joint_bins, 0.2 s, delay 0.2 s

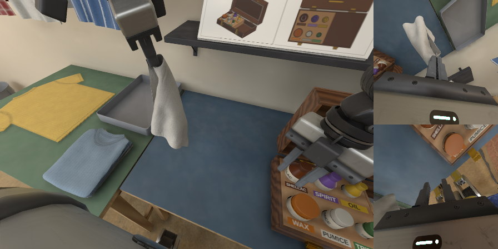R joints 79 48 -72 127 -81 98 116, 311 -140 199, -14 10 -99, -60 -80 0, 30. L joints 144 52 -109 126 108 -87 20, 370 196 367, 38 5 -92, 68 66 32, 2. Torso joints 423. Base. Head 20 48. Camera 114 27 495, 63 23 -74, 34 -94 0

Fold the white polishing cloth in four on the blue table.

128 128 128 128 128 128 128 69 128 125 126 125 128 129 155 0 128 128 128 128 128 128
